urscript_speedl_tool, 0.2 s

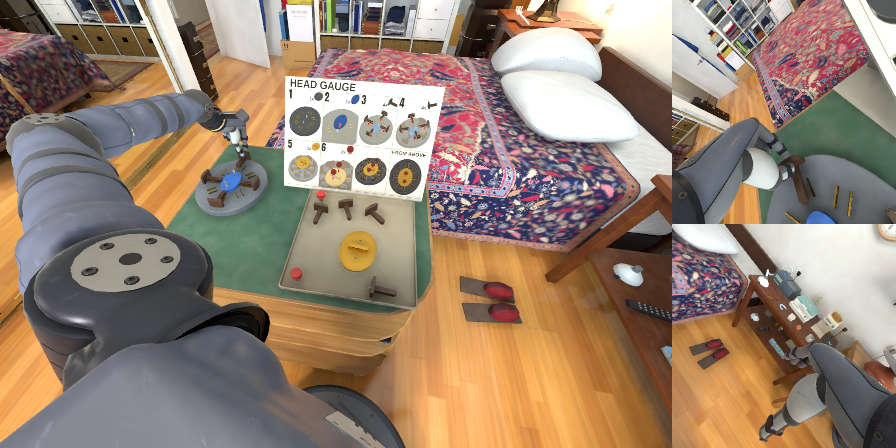R 476 259 163, 0 100 0, 97 0 23, 96, tips 15 -12 123, 21 106 124, 4 106 125, -13 107 122, -28 104 102. L -297 492 712, 0 100 0, -17 0 -98, 0, tips 15 -37 124, 17 -57 126, 7 -45 63, -10 -42 56, -22 -42 51. Base. Camera 553, 0 77 64, 100 0 0

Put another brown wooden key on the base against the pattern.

speedl(in_tool([0.000, 0.000, 0.000, 0.00, 0.00, 0.00]), a=5) # right
rq_move(0) # right
set_thumb([0.000, 0.000, 0.000]) # right
set_index([0.000, 0.000, 0.000]) # right
set_middle([0.000, 0.000, 0.000]) # right
set_ring([0.000, 0.000, 0.000]) # right
set_little([0.000, 0.000, 0.000]) # right
speedl(in_tool([-0.001, 0.003, 0.010, -0.01, 0.00, -0.07]), a=5) # left
rq_move(255) # left
set_thumb([0.000, 0.000, 0.000]) # left
set_index([0.000, 0.000, 0.000]) # left
set_middle([0.000, 0.000, 0.000]) # left
set_ring([0.000, 0.000, 0.000]) # left
set_little([0.000, 0.000, 0.000]) # left
set_base([0.000, 0.000, 0.00])
